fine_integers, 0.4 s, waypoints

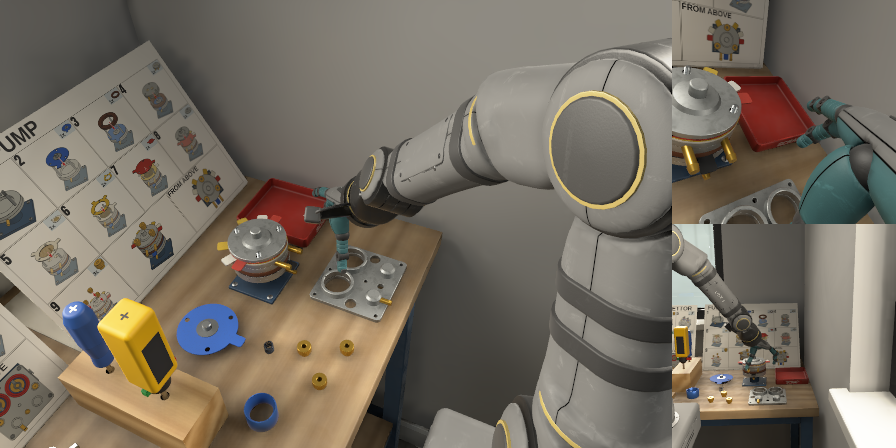R 392 -255 108, 23 17 -96, 57 -82 -1, 81, tips 1 -16 99, 22 121 81, 4 98 104. Base. Camera 143 204 638, 33 -64 -69, -90 -43 -3
39191,-25508,10841,-28789,-8949,-4166,8060,64,-1638,9892,2247,12057,8134,387,9846,10365,0,0,0

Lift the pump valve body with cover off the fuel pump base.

42180,-25746,10694,-29135,-3001,-10548,8060,57,-1645,9887,2242,11999,8186,385,9842,10370,1,1,1
